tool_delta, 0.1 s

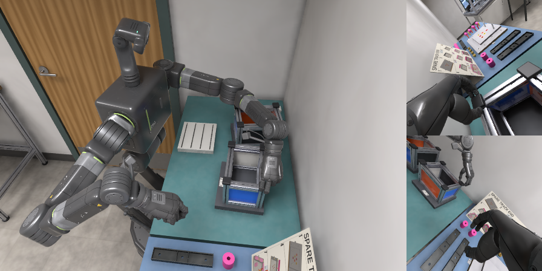R -126 731 398, 0 100 0, 99 0 11, 43, tips 15 18 124, 24 75 126, 6 76 125, -10 40 66, -22 39 59. L 208 856 588, 1 100 0, 17 0 99, 27, tips 14 -25 124, 24 -67 124, 7 -68 125, -10 -43 56, -22 -42 51. Base. Camera 1904, -2 70 71, 100 3 0

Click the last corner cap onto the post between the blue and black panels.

R500500500500500500500t500500500i500500500m500500500r500500500l500500499 L500500503500500500485t505471490i498513496m499512495r500501500l501501500 B500500500
